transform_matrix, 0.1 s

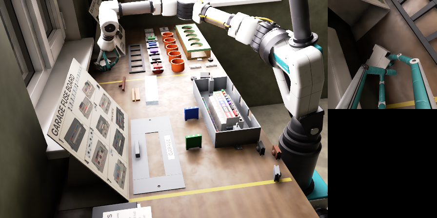R 803 -532 30, 23 -44 -87, -40 77 -50, 53, tips 0 39 172, 27 13 201, -27 14 201. Base. Camera 631 873 666, -7 -83 -56, -99 12 -6
matrix: -0.889 -0.398 0.226 0.803 -0.458 0.772 -0.442 -0.532 0.002 -0.496 -0.868 0.030; gripper: 0.053; thumb: 0.000 0.039 0.172; index: 0.027 0.013 0.201; middle: -0.027 0.014 0.201
base: 0.000 0.000 0.000

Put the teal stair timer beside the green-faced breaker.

matrix: -0.889 -0.414 0.196 0.786 -0.458 0.801 -0.386 -0.517 0.003 -0.433 -0.902 0.047; gripper: 0.039; index: 0.019 0.011 0.199; middle: -0.019 0.012 0.200
